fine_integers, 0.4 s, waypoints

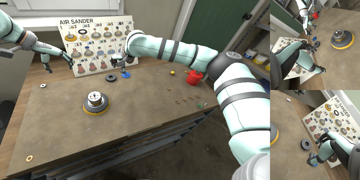R 641 -137 115, 2 2 -100, 90 43 3, 24, tips 13 14 91, 14 63 91, 5 37 62. L 649 101 166, 0 0 -100, -17 99 0, 62, tips 12 -2 105, 20 -76 105, 5 -77 106. Base. Head -21 36. Camera 195 -32 477, 60 -29 -74, -35 -93 8
64141,-13740,11539,16702,26578,483,2363,1305,1384,9090,1350,6312,9132,529,3703,6154,64913,10070,16579,2703,-31271,-19,6206,1226,-172,10457,2039,-7601,10536,532,-7675,10570,0,0,0,-3687,6207

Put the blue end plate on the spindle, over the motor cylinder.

70881,-21007,8096,11151,29367,27,2170,1311,1567,8996,1364,6382,9145,540,3597,6228,64920,10059,16575,2702,-31269,-32,6228,1232,-170,10458,2036,-7622,10534,528,-7696,10571,0,8,2,-3684,6207
